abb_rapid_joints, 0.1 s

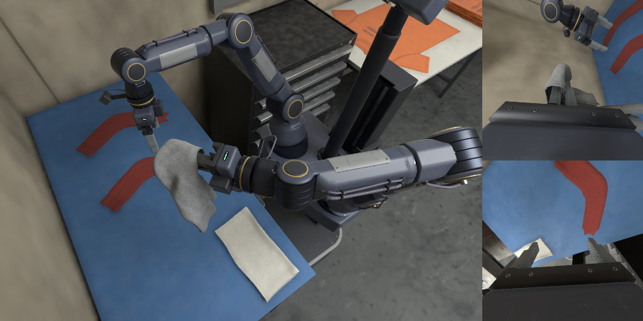R joints 0 28 8 60 -14 92 -152, 534 -237 1170, 3 17 -98, -37 -91 -17, 98. L joints -20 9 0 88 53 35 25, 531 5 1353, 56 -80 -19, -25 5 -97, 5. Torso joints 530. Base. Camera 625 331 1836, -32 -45 -83, -84 55 2
T_ROB_R: MoveAbsJ [0.1,27.6,8.0,59.7,-13.9,92.5,-152.1], vmax, fine, tool0;
T_ROB_R: g_MoveTo 98.3;
T_ROB_L: MoveAbsJ [-19.6,9.5,0.3,88.4,53.0,34.9,24.5], vmax, fine, tool0;
T_ROB_L: g_MoveTo 5.4;
Set_torso [529.9];
Set_base [0.0,0.0,0.0];

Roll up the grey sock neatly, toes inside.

T_ROB_L: MoveAbsJ [-21.9,8.7,0.8,86.7,38.7,33.4,10.7], vmax, fine, tool0;
T_ROB_L: g_MoveTo 0.1;
Set_base [0.1,0.0,0.0];
